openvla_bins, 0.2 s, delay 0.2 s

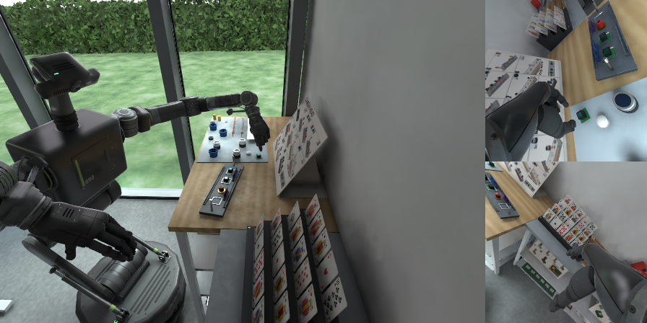R -286 180 506, 3 83 55, 99 -12 12, 96, tips 15 -12 123, 21 106 124, 4 106 125, -13 107 122, -28 104 102. L 77 -71 1165, 19 79 58, -24 -53 81, 18, tips 15 -24 124, 15 -69 126, 6 -44 74, -10 -40 67, -21 -39 60. Base. Camera 654, -3 -83 -55

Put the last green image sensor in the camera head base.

128 128 128 128 128 128 255 128 128 128 128 128 128 128 128 128 128 128 128 128 128 128 128 135 132 128 128 128 45 128 128 128 128 128 128 128 128 128 128 128 128 128 128 128 128 128 128
